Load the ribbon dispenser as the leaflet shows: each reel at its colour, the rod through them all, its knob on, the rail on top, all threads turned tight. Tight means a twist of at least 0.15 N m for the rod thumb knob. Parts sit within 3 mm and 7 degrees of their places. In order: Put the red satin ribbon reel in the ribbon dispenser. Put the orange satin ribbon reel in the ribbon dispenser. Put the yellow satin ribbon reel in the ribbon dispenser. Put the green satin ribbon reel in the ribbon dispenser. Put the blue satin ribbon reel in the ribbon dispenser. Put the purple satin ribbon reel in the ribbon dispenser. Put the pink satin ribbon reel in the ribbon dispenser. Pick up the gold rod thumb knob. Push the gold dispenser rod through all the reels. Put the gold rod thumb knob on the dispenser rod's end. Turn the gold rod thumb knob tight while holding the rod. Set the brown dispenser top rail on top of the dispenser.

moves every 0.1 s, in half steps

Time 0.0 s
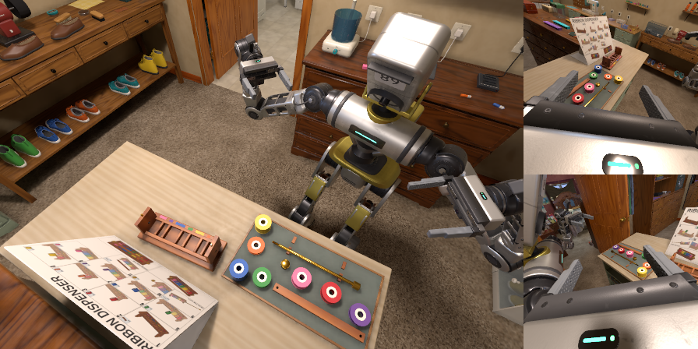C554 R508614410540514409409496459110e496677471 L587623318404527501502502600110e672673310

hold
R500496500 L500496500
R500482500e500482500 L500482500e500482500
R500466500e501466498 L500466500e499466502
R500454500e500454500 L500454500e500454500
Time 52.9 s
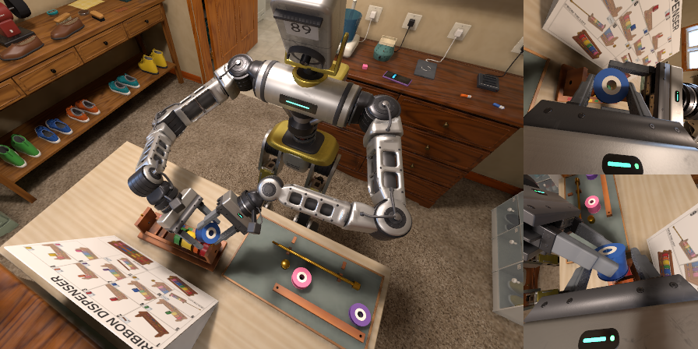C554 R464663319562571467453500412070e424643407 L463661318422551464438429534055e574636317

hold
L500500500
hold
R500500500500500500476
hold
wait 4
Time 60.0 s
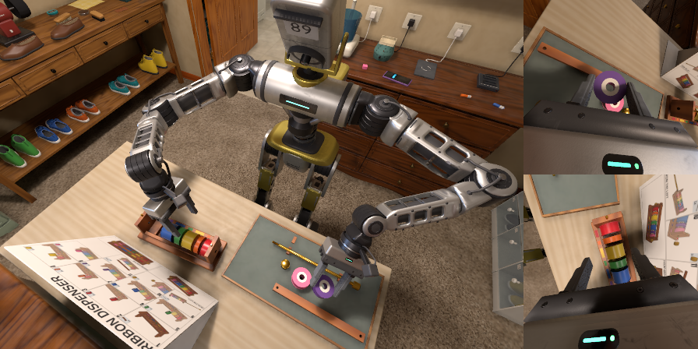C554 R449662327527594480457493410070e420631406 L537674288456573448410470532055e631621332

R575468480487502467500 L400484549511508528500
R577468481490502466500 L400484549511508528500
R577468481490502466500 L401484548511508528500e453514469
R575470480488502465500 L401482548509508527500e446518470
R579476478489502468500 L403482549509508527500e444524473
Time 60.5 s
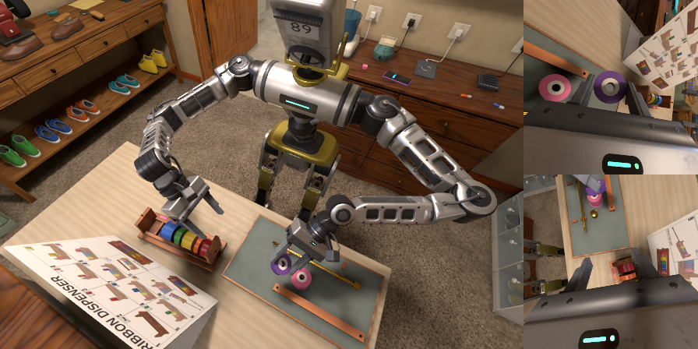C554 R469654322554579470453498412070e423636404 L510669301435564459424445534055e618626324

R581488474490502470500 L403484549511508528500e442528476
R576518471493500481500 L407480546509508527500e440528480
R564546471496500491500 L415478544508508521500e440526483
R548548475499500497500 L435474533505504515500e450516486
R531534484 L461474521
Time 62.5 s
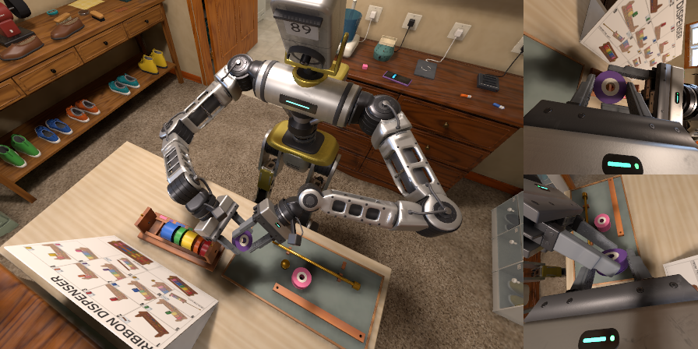C554 R488663314562571467453500412055e431645397 L486661313422553468438429534055e600632317

hold
hold
hold
L507492497
L520476491
R485500505501500505500 L538468483499500497500
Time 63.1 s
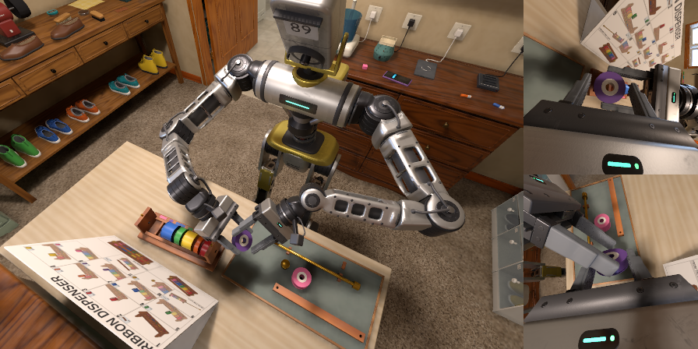C554 R488663314562571467453500412055e431645397 L488659312422553467438430534068e602630317

R456502515504500512500 L557470476495500492500
R424504524506498520500 L564488476490500485500e550462514
R401504531508498526500 L560514482488502477500
R390504534508498529500 L552534487486502473500
R388504535510498530500 L550542491486502473500
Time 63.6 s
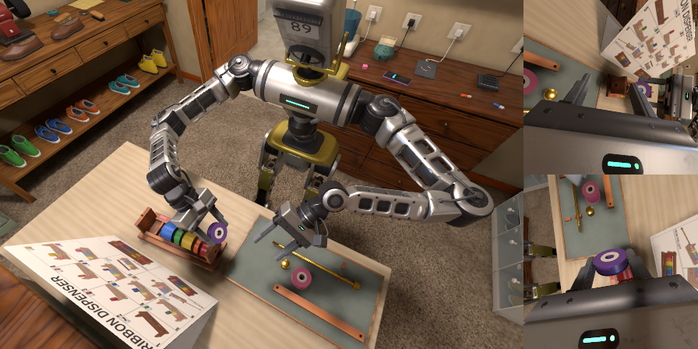C554 R468664321548583472454496411055e424639403 L503659307431562463428443540068e613623321

R388504535511498532500 L549540492483500474500
R387504537509498531500 L550542491484500472500
R387504537510498530500 L547542491486502473500
R387504537510498530500 L548542490486502473500
R390508534509498531500 L550540491485500475500
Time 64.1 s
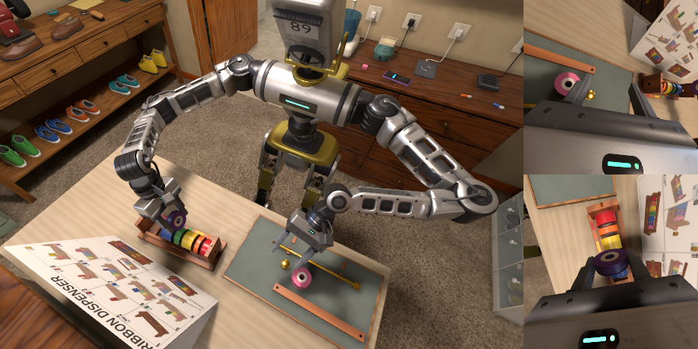C554 R437665330523595481458492410055e418631411 L517670304447572454417469547068e617624323

R393520533508498529500 L550540491485500475500
R415546528507500523500 L547538491486502473500e505500503
R448578516505500515500 L545536492487502476500e505498503
R477588507 L536528494488500481500
R493570503 L526520495492500486500
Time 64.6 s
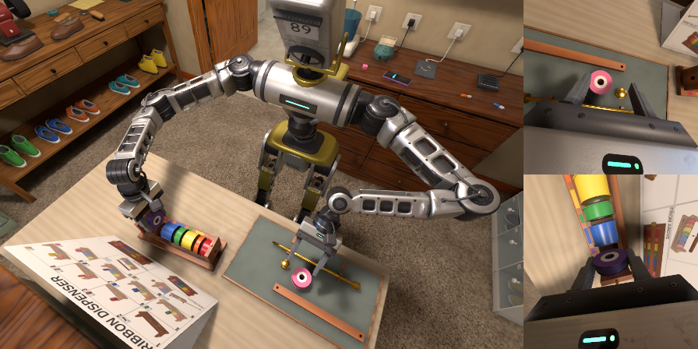C554 R418680336507599486460490409055e416633415 L529680302463575445414494550068e619624324

R499546502 L516512496496500491500
R500526500 L508506498499500495500
R500512500 L505504499499500497500
R500506500
L502502501498500499500
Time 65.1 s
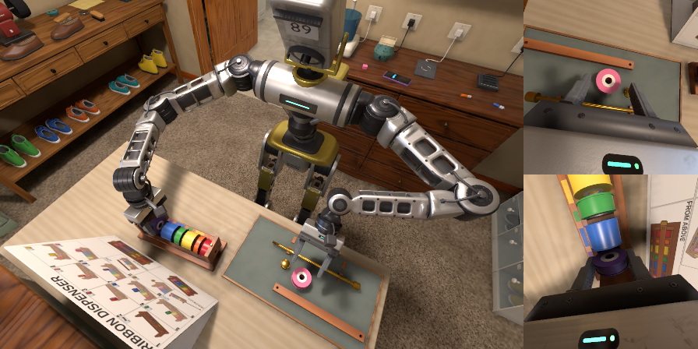C554 R418687336507599486460490409055e417636416 L531682301467576444414500551068e620625324

hold
hold
hold
hold
R501506498 L493516489
R501510498500498500500 L487532476
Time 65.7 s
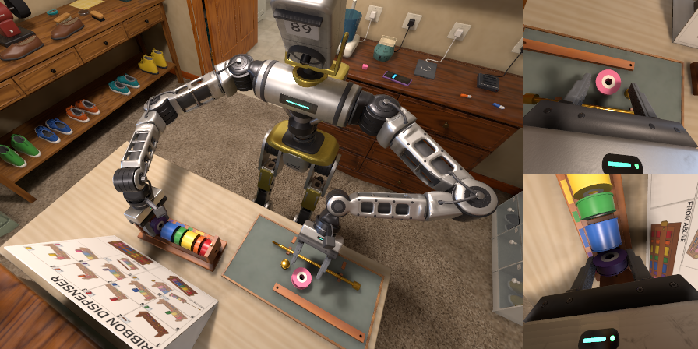C554 R418688336507599486460490409055e417636416 L531684300467575443414500551068e619625324

R498512499 L487546476
R497512501499500502500 L490548482
R499512502503500507500 L495542492
R502512501504500512500 L499530497
R503514499505500515500 L500518500
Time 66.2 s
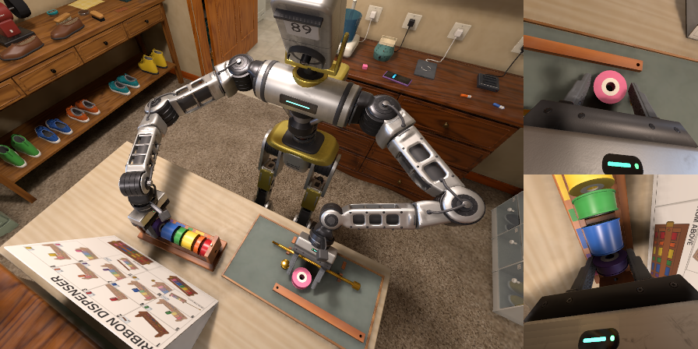C554 R418691336501599488461489408055e417637415 L529695297467575443414500551068e615630323

R503512499506500513500 L500510500
R501506498504500509500 L500504500
L500502500
hold
hold
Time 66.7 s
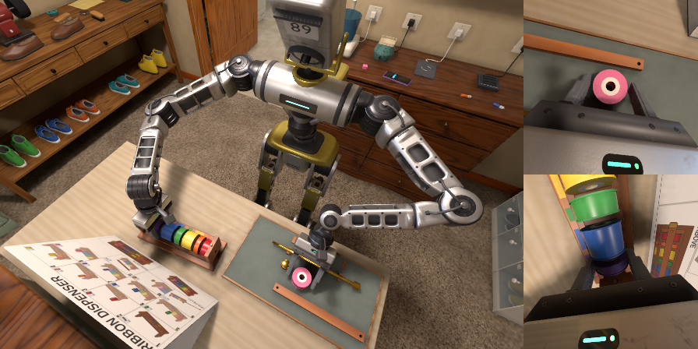C554 R418692336495599490462489408055e418637414 L529695297467575443414500551068e615631323

R500500500500500500515 L500500500502500501478
hold
hold
hold
R500496500 L500494500e499490497
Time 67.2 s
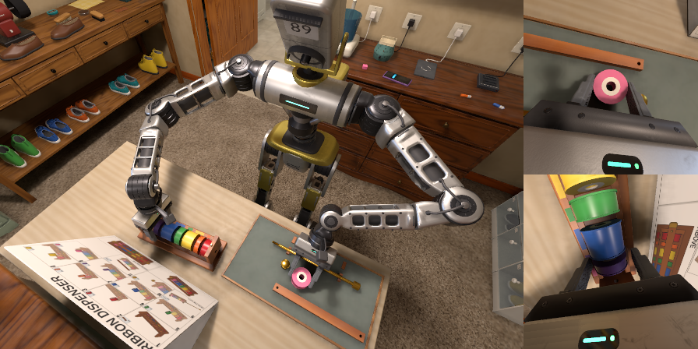C554 R418692336495599490462489408070e418637414 L529695297466576444414499551055e615631323

R502472501 L500470500
R502440501501500498500 L496440502
R507414500499500495500 L481418507504500505500
R515402498496500491500 L462412517507500511500
R535414496494502480500 L433432530511498521500e466482482
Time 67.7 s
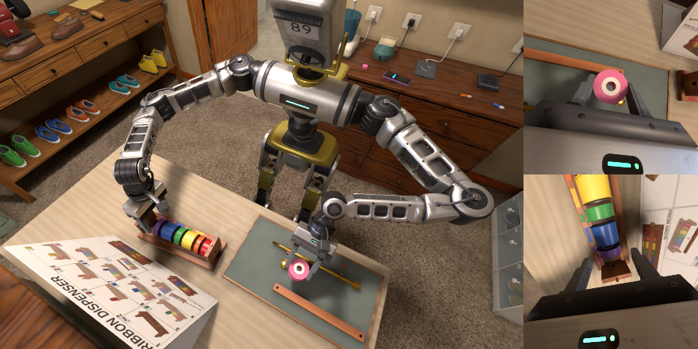C554 R421673336500599488461489408070e417631413 L523677299462575446414492550055e615625322

R555434494491502469500 L411460539515498530500e452498478
R562454493490502463500 L401476543519498535500e444512480
R562462493490502463500 L400482545520498533500e443522482
R562464493488502462500 L400482545520498533500e438528486
R562466493488504462500 L400480545519498535500e441530490
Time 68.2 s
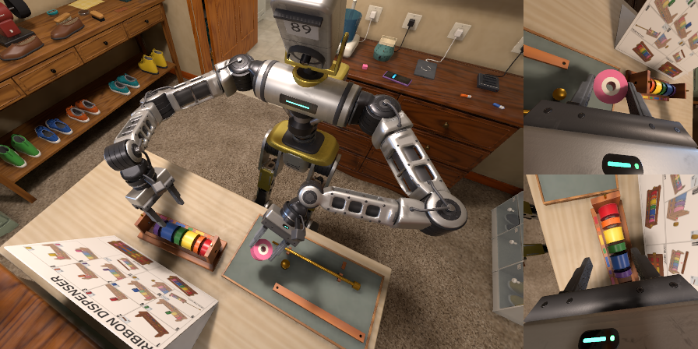C554 R438661334533592478456494410070e416631415 L496671311441569458420459544055e600628317

R562466493488502465500 L401480543517500534500e439530493
R563464492488502465500 L401480543517500534500e436536498
R566466491488502462500 L404478542517498534500e435538503
R567476489488502465500 L410476541516498531500e438538507
R572508481492502474500 L431474533511500521500e447522506
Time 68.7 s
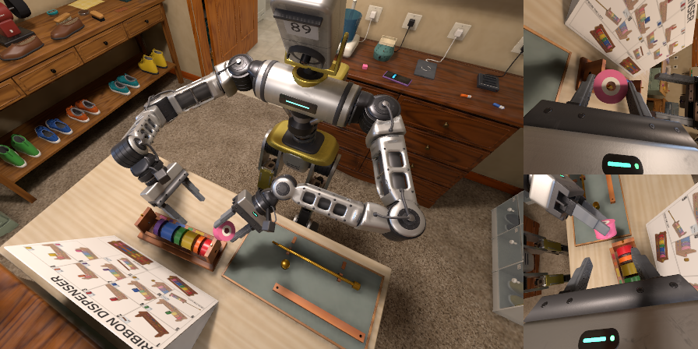C554 R455653331559574468453499412070e417636417 L471665322423555467436431534055e583637316

R575538473496502484500 L454472521505500510500e460500501
R560548474498500492500 L477478512e472492500
R540538480 L489488507
R522524487 L496494502
R510514495
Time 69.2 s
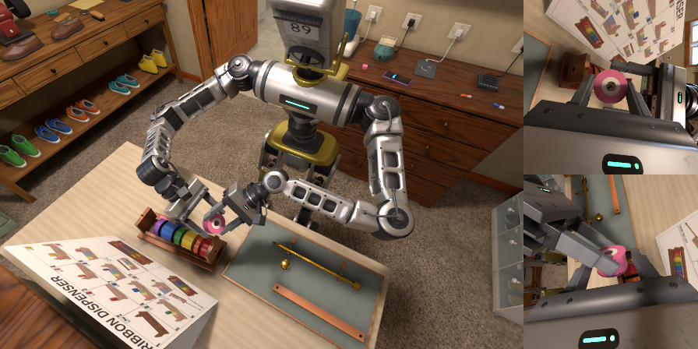C554 R468663326563571467453501412070e421643413 L466661325422553468438429533055e576637317

R504508498
hold
hold
hold
R500500500500500500476
hold
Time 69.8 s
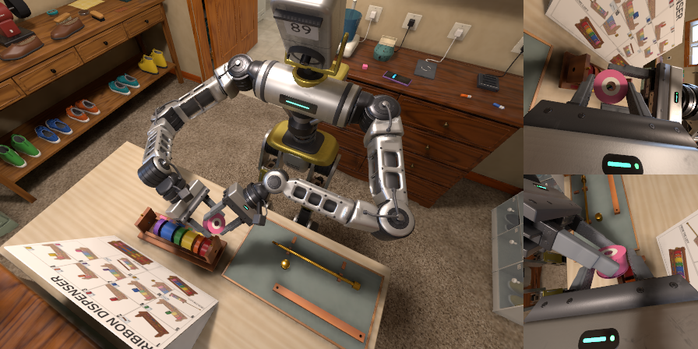C554 R468663326562571467453500412058e421644412 L466661325422553468438429533055e576637317

hold
L499500502
hold
hold
L500500500500500500511
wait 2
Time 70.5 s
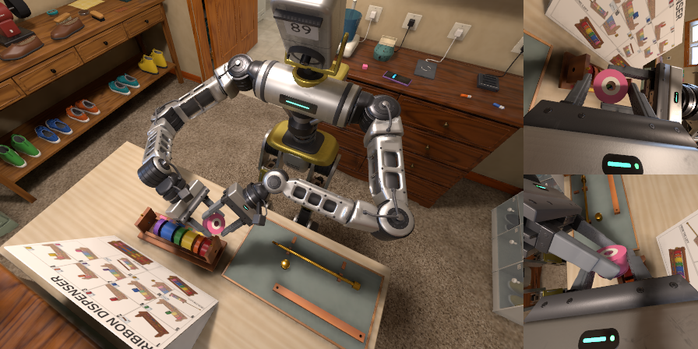C554 R468663326562571467453500412055e421644412 L466661325422553467438429533066e576637317

hold
L509492496
L522476490
R488500504501500505500 L542466481498502496500
R464502509503500514500 L562470475494504491500
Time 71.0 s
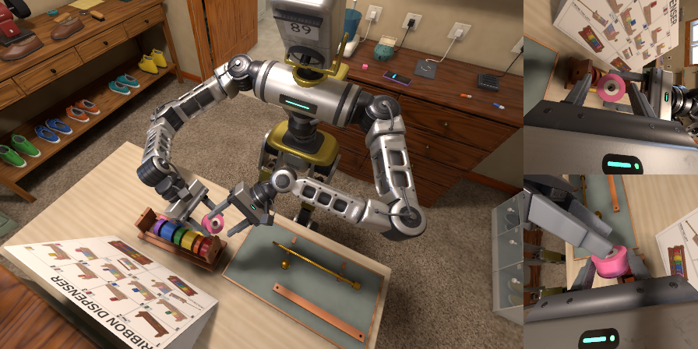C554 R466663326560573467453500412055e421643413 L473656322423554467437431535066e581634316

R441504513507498523500 L571490475488508486500e566460495
R421504518511498532500 L568516480485510479500
R410504521513498536500 L564534487482512475500
R408506521513498536500 L563542489482512475500
R410506521512498535500 L561542488482512475500
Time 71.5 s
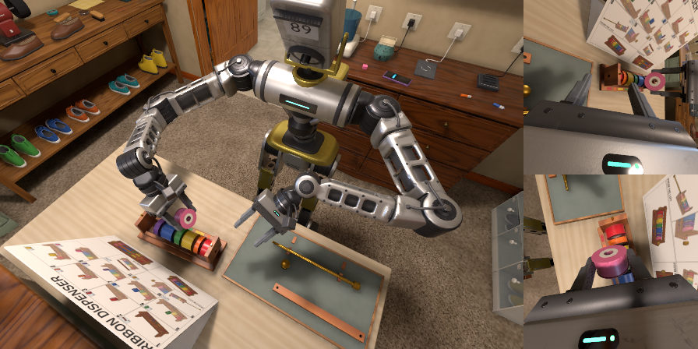C554 R444665332537590477455495411055e417635414 L491662317431564466429451551066e597627316

R410504521510498537500 L561542488482512475500
R408502521512498538500 L561542488481512477500e543490510
R408502521513498536500 L563542489481510477500e540488510
R410506521512498535500 L563540489482510475500
R412516522512498535500 L561540488482512475500
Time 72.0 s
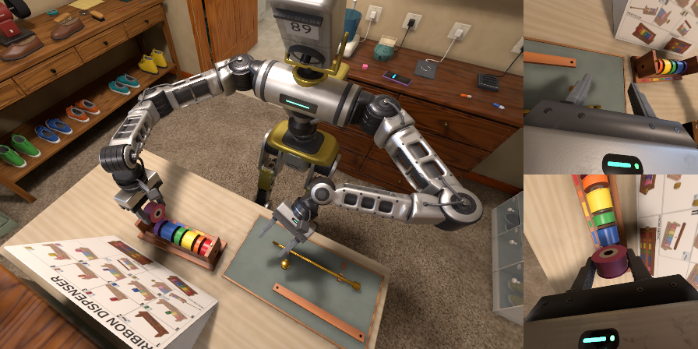C554 R422666337508599486459491409055e416628414 L506672315441571461427474564066e608625319

R430542516508498529500 L559540487482512475500
R460576508 L557538488483510478500
R486588503501500505500 L547532491485508482500
R496570502 L535522493489506487500
R500544500500500500500 L522514495494504491500
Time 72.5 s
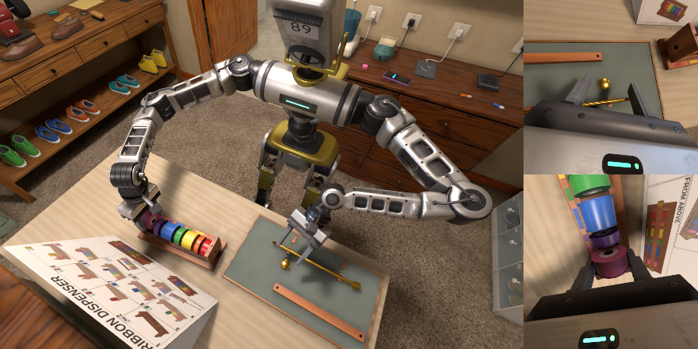C554 R412684339495599491461490408055e416633416 L520681312451575455431498572066e616626322

R500526500 L513508498499502495500
R500512500 L507504500499502497500
R500506500
hold
L500500500
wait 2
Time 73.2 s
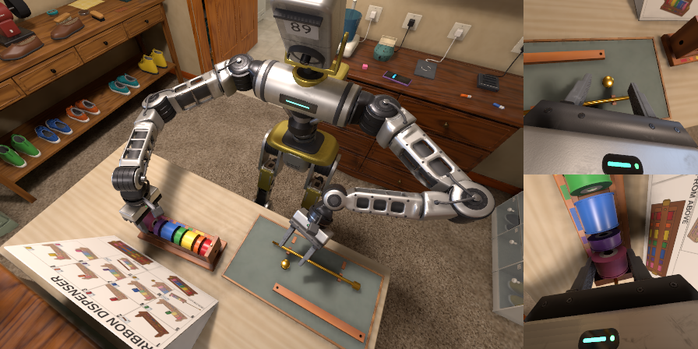C554 R411686339495599491461490408055e416634416 L521682311452575455432500573066e617626323

R496502502 L491518492500500500474
R493506503 L482534484e473514491
R493512503 L479546480e471516490
R497512501 L484550483500498500500e475518492
R498512499 L491542492e483522497
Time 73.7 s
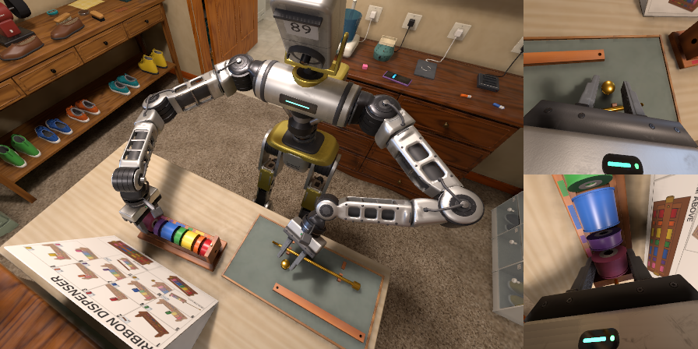C554 R411688340496599491461490408055e416635417 L517691308452576455431500573040e612629321

R498516499 L497528498e493516500
R500518500 L500518500
R502518501 L500512500
R502512501
R500504500
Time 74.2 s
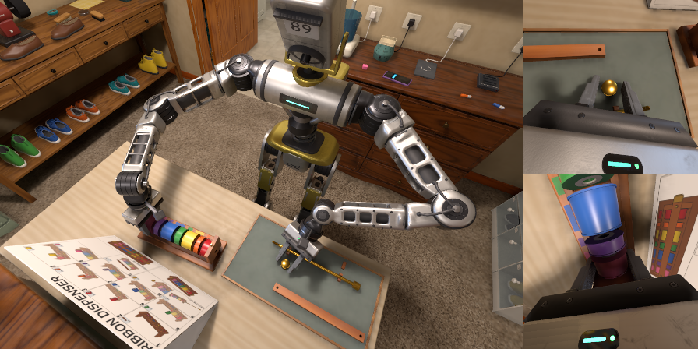C554 R411692340495599491461490408055e417636417 L517696308452575455431500573040e611632321

hold
hold
R500500500500500500515 L500500500500500500478
hold
hold
hold
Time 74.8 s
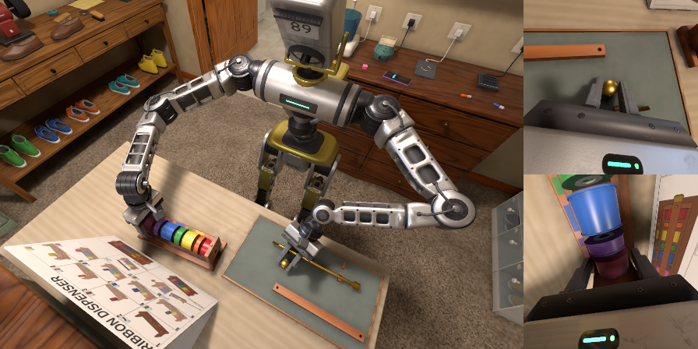C554 R411693340495599491461490408070e417636417 L517696308452575455431500573027e611632321

R500486500 L502484501
R500458500 L502454501
R503430499498500499500 L493426500502498504500
R507410500499500497500 L480412506509496512500
R526410495497500489500 L469420512516492519500e500470496
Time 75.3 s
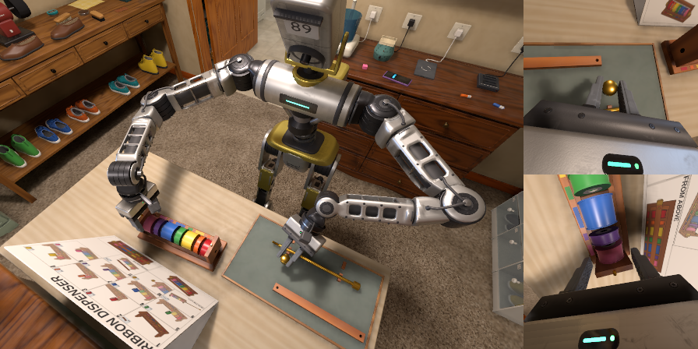C554 R411682340496599490461489408070e415631417 L516685308451575456431497572027e612626321

R559424487494502480500 L461440514519488526500e491484495
R585444484492502471500 L456458515520486529500e487498494
R596456481489502468500 L457470514520486529500
R601464480490502466500 L457476514522486530500
R601466480490502466500 L457478514523486528500
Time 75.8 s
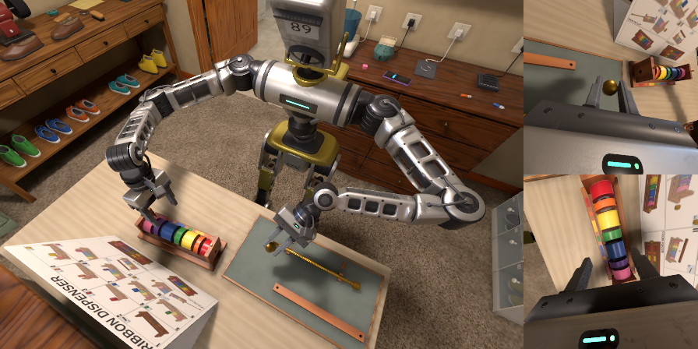C554 R433664335521596482457492410070e416630414 L504671312437568463427464558027e609626319

R601466480488502465500 L457478514521486527500
R601466480488502465500 L458478515520486529500
R601464480488502465500 L458476515522486530500
R601464480488502465500 L457474514520488529500e479518496
R600468478487502467500 L458472515517490522500
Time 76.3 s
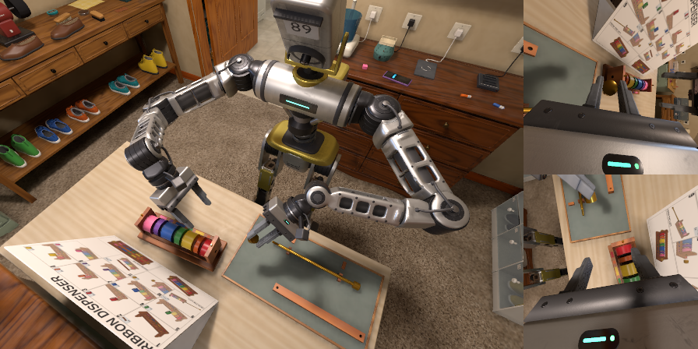C554 R458655330546584473454497411070e419635411 L494665315426558467433438541027e604632319

R601476477489500468500 L463470515511494513500
R593500474491500476500 L471474513505496508500
R579534471496500488500 L483482509
R560550474499500495500 L492492505
R541542478 L497496501
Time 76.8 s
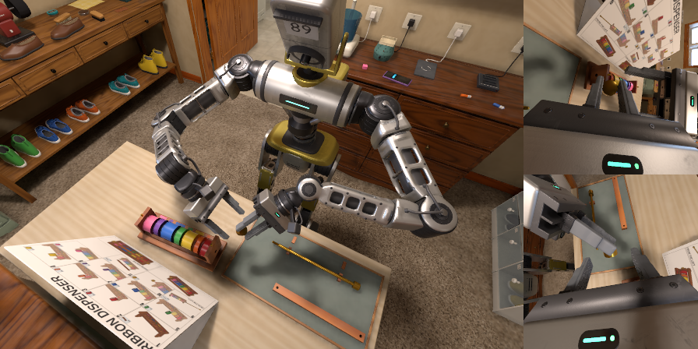C554 R482656323562571467453500412070e425642404 L486659319422553467438429533027e598633317

R524528487
R511516493
R507508497
R503504499
hold
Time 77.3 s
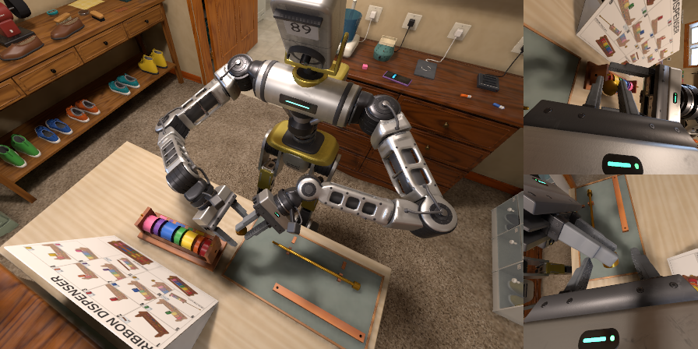C554 R487662320563570467453500412070e427645402 L486659319422553467438429534027e598633317

hold
hold
R500500500500500500460
R500500500500500500460
R500500500500500500460
R500500500500500500482
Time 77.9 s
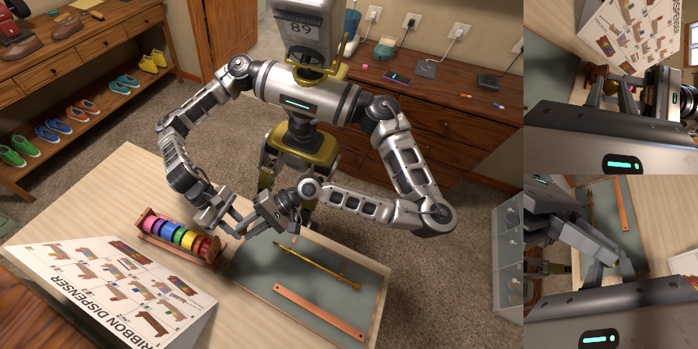C554 R487662320563570467453500412028e427645403 L486659318422553467438429534027e598633317

hold
hold
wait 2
L501500503500500500511
hold
hold
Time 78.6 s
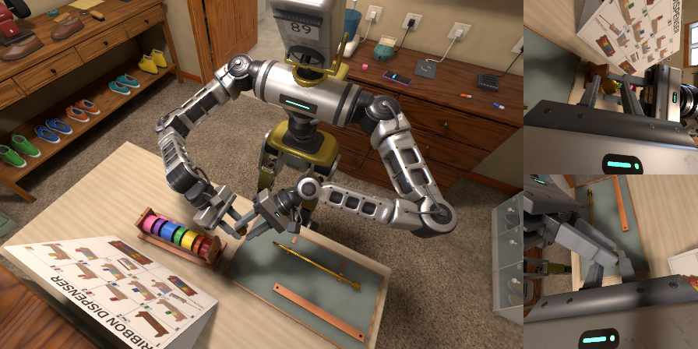C554 R487662320563571467453500412027e427645403 L486659319422553467438429534038e598633317

hold
L509490494
L525472485
R499500502500504500500 L546462479496506500500
R500504504500512500500 L559468475490518497500
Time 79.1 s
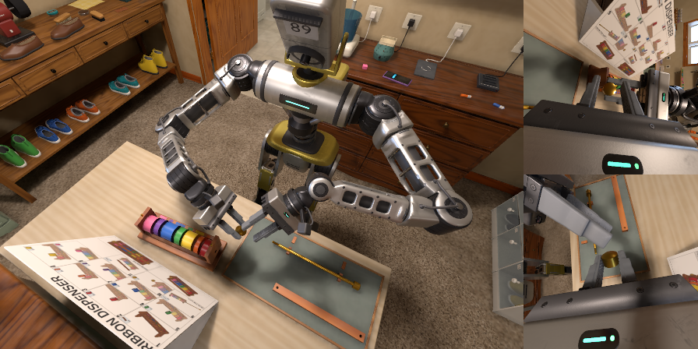C554 R487662321562571465451500413027e427645403 L493653315421553469438430537038e605629318

R499510506500520500500 L560486478486526496500e584460527
R498512508500528500500 L552506484483530497500
R495512511498532499500 L543520491483530497500
R497514512498532499500 L542524493483530497500
R497514512498532499500 L542524493481532496500
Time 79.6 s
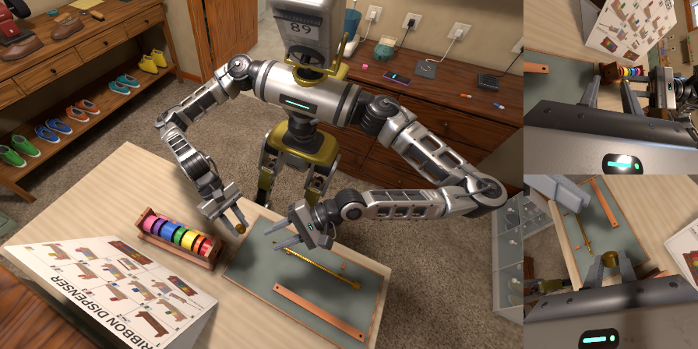C554 R486665323552570451432500427027e423647410 L505656312417552482449439560038e623622326

R495514511499532502500 L542524493481532496500
R494512513500532500500 L540524492481532496500
R494514513498532499500 L540526492481532496500
R494514513498532499500 L542524493481532496500
R496514514500532500500 L541524494481532496500
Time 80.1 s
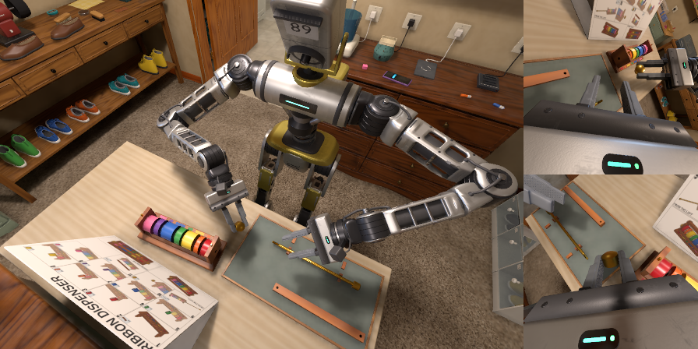C554 R484669327533569436412499453027e423650416 L517663310416554499469454583038e631621332

R496512514500532500500 L541526494481532496500
R494514513498532499500 L542526493481532496500
R494514513498532499500 L544524494480534498500
R494514513498532499500 L544524494480534498500
R494514513500532500500 L542526493481532496500
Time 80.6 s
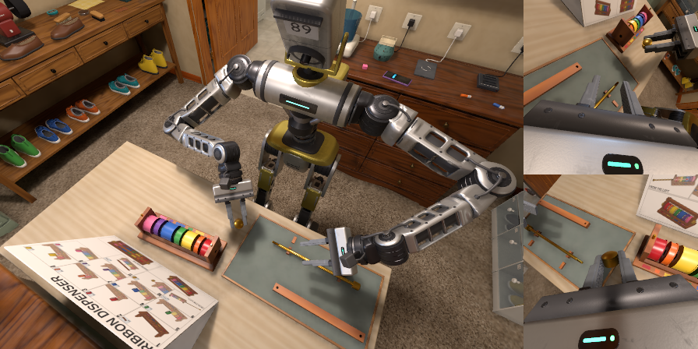C554 R483672330515568429402499479027e426657417 L528669308419557513493468595038e634623335

R495514516500532500500 L542526493481532496500
R495512516500532500500 L544526494481532496500
R492512516497532501500 L545526492481532496500
R495514516497532501500e511504486 L543526491481530496500
R497514517500532500500e483454462 L543526491481530496500
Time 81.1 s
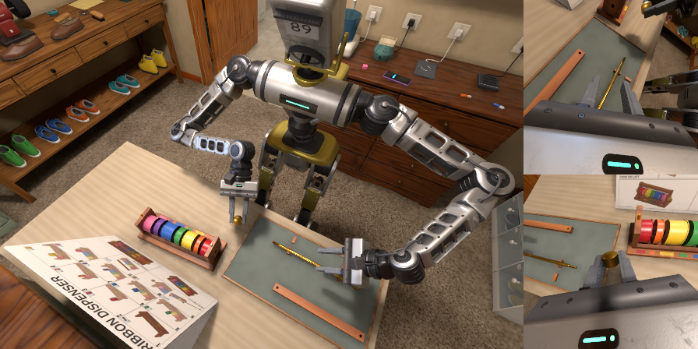C554 R482676335491567427401499512027e431662416 L541676306427563526523486596038e635624336

R495512516500530500500e471418443 L543526491481532496500
R492514516500530500500e479420443 L543528491481532496500
R492512516501528498500e496446453 L538524491483528497500
R494508513501522498500e506470466 L532518494488522497500
R498506508500516500500e506486478 L521512496492514498500
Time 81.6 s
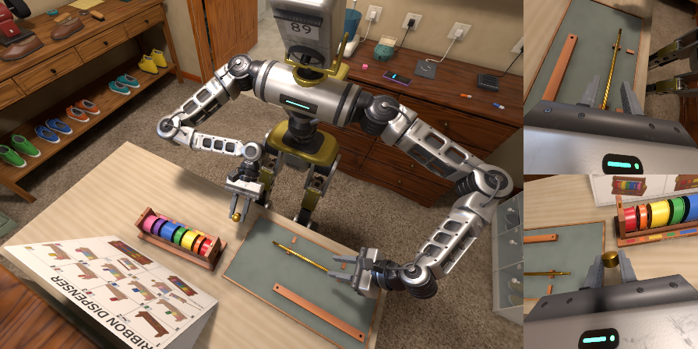C554 R480679338475567430406500534027e427646403 L550682303436569533545498589038e634625335

R500504504500510500500e506496487 L513508498495508497500
R498502503500506500500e502496492 L507504500497504498500
R499502502e499492495 L503502499
Re499490495
hold
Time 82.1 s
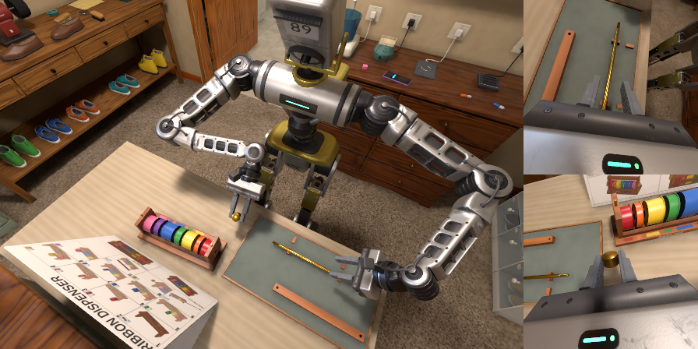C554 R480680339471567432408500539027e428644401 L552683303438571534548500588038e634625335

L500500500
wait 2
L500528500500502500484
L500554500e487510490
L500560500502500501500
L500548500
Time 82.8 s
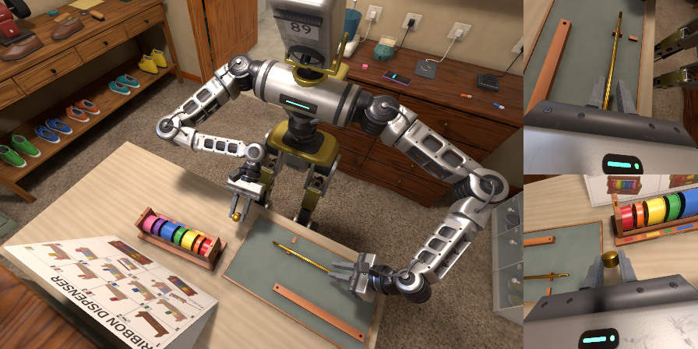C554 R480680339471567432408500539027e428644401 L552692303438571535549500587022e632627333

L500534500
L500518500
L500508500
hold
hold
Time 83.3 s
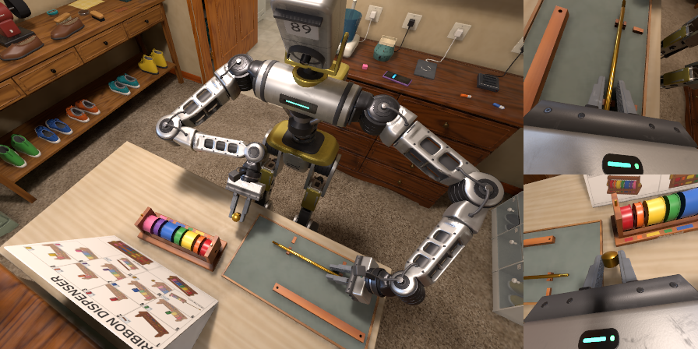C554 R480680339471567432408500539027e428644401 L552697303438570535549500587022e631629333

L500500500500500500478
hold
hold
hold
L500496500
L500474500
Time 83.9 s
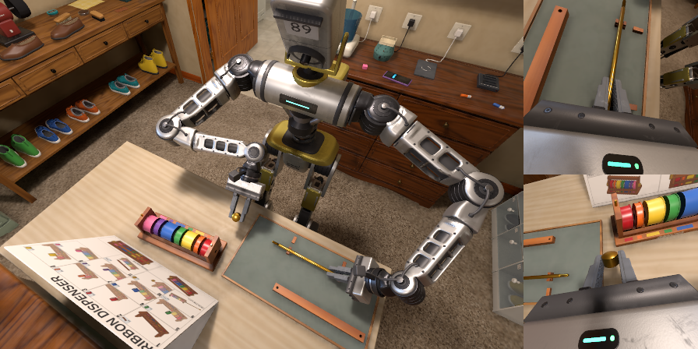C554 R480680339471567432408500539027e428644401 L552697303438571535549499587010e631629333

L492452498
L461456491500496500500
L429474483500494500500
L407490479500492500500
L404500477499492502500
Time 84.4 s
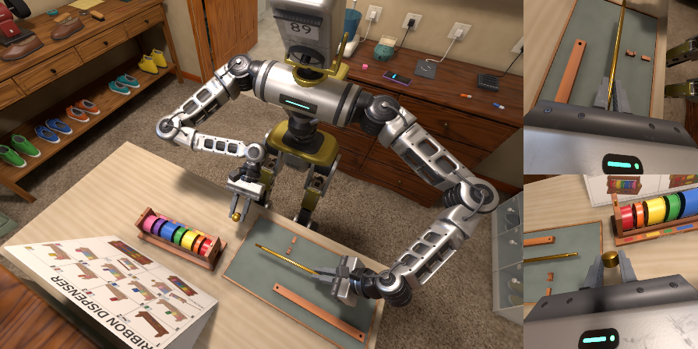C554 R480680339471567432408500539027e428644401 L536689299437571532545499590010e625629328

L406506478499492502500e437514464
L413506478499492502500e436508466
L433502483499492502500
L455502489
L475500494500498500500
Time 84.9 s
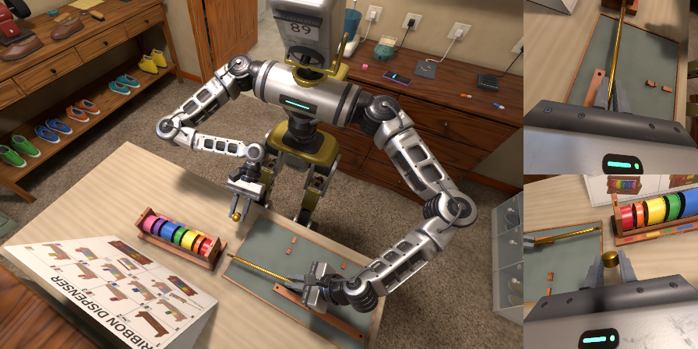C554 R480680339471567432408500539027e428644401 L519690295435571528540500592010e611632321

L486500496
L494500499
L497500501
hold
hold
R484498507495508492500e486488512 L491498504
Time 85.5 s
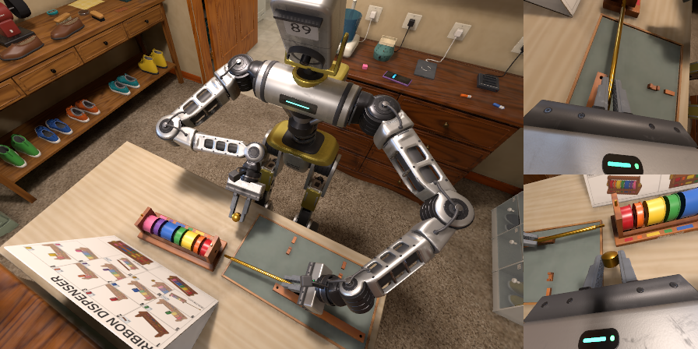C554 R480680339471567432408500539027e428644401 L517691295435571528539500592010e609632320

R467496513493516484500e472476527 L480498509501498503500
R451494515492520479500e464482548 L474500512
R445492518490522478500e462492563 L477500512
R441492520489524475500e464494572 L480500509
R439490519488526474500e467492574 L487498506
